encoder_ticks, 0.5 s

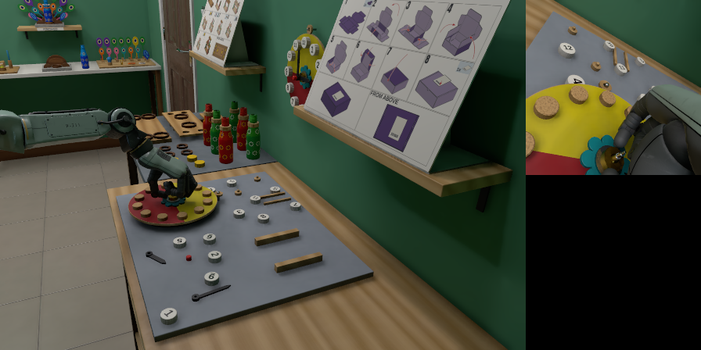R joints 16 -5 89 -28 -59 51, 484 -186 48, -1 0 -100, 53 -85 -1, 16, tips 22 32 129, 23 81 130, 8 53 89, -13 49 79. Torso joints 826. Base. Camera -303 -932 610, 79 45 -42, 51 -86 2
2230,1992,3058,1728,1382,2634,16,22,32,129,23,81,130,8,53,89,-13,49,79,826,0,0,2048

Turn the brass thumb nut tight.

2335,1970,3079,1978,1509,2161,16,22,32,129,23,81,130,8,53,89,-13,49,79,826,0,0,2048
